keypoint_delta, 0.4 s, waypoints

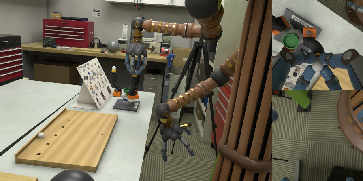R 290 691 1278, 42 85 30, -66 52 -54, 195, tips 0 -110 179, 109 0 179, 0 109 179, -109 0 179. L 16 312 1475, 0 100 0, 93 0 -35, 19, tips 0 19 178, 19 0 178, 0 -19 178, -19 0 178. Base. Camera 1311, 2 28 96, 100 -7 0

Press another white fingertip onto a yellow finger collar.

R499500501502501498501501500i500500500m500500500r500500500 L500502500496501501504500499t500500500i500500500m500500500r500500500 B500500500
